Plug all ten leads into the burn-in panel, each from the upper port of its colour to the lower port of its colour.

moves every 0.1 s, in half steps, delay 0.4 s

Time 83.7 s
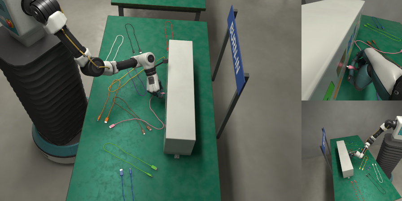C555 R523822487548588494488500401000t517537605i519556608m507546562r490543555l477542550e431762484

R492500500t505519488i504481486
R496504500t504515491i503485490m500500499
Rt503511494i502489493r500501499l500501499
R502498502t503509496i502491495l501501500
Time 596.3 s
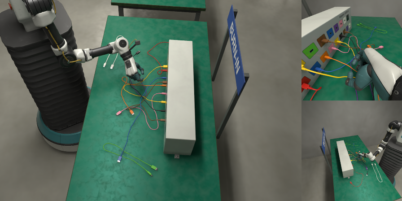C555 R495813512563578497495500400011t517529607i517566608m506543574r490540566l478539559e390776514

R552504496
R548502501
R543500507
R532500516
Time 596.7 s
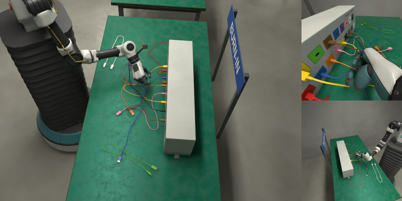C555 R507816507563578497495500400011t517529607i517566608m506543574r490540566l478539559e400774513

R519500523
R511500528
R507500529
R507500529
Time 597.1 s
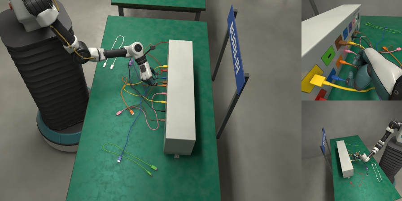C555 R517817508563578497495500400011t517529607i517566608m506543574r490540566l478539559e410771516

R506500528
R504498518
hold
hold
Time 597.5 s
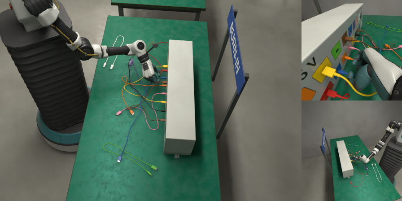C555 R519818512563578497495500400011t517529606i517566608m506543574r490540566l478539559e414769521

Rt500499500
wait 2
R506504500
R516510498
R523512498
